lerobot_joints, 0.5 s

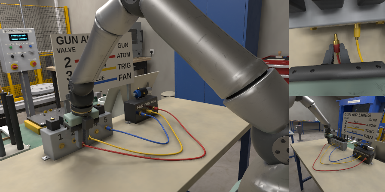R joints -14 40 -12 95 12 35 -3, 636 53 55, 20 0 -98, 0 -100 0, 14. Torso joints 530. Camera -15 423 411, 65 -71 -26, -74 -67 -4
{"j1.pos": -13.8, "j2.pos": 40.2, "j3.pos": -11.7, "j4.pos": 94.8, "j5.pos": 11.5, "j6.pos": 34.8, "j7.pos": -3.0, "grip.pos": 12, "t1.pos": 530.1}

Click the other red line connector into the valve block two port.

{"j1.pos": -14.8, "j2.pos": 41.7, "j3.pos": -13.6, "j4.pos": 92.7, "j5.pos": 13.8, "j6.pos": 35.5, "j7.pos": -4.3, "grip.pos": 0, "t1.pos": 530.9}
